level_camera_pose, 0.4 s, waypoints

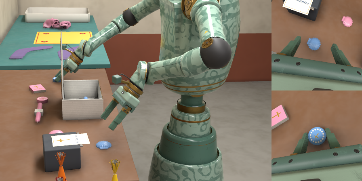R -378 648 2034, -68 72 -11, -15 0 99, 48. L -78 575 1330, -59 77 -23, -34 1 94, 86. Base. Camera 667, 1 33 94, 100 -3 0
R406662759432572489485500599048 L481644582441577477466501594086 B500500500

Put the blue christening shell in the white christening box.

R407651757432572489485500599038 L478652581439577482474501596086
